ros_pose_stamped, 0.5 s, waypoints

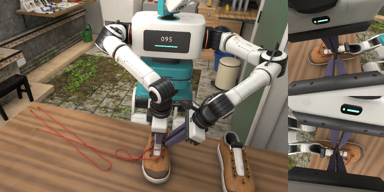R 495 9 102, -25 -1 -97, 97 2 -25, 4. L 491 48 95, -20 -54 -82, -97 -1 24, 10. Base. Camera 1118 31 695, -83 -11 -54, -14 99 1
right_pose: {position: {x: 0.4948, y: 0.0087, z: 0.1018}, orientation: {x: -0.696, y: -0.707, z: 0.089, w: 0.086}}
right_gripper: {position: 0.0037}
left_pose: {position: {x: 0.4914, y: 0.0481, z: 0.0951}, orientation: {x: 0.701, y: -0.647, z: 0.114, w: 0.278}}
left_gripper: {position: 0.0105}
base: {forward: 0.0000, left: 0.0000, turn_left: 0.000}

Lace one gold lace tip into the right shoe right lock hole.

right_pose: {position: {x: 0.4934, y: 0.0132, z: 0.0992}, orientation: {x: -0.701, y: -0.702, z: 0.064, w: 0.110}}
right_gripper: {position: 0.0005}
left_pose: {position: {x: 0.4920, y: 0.0474, z: 0.0923}, orientation: {x: 0.707, y: -0.655, z: 0.085, w: 0.255}}
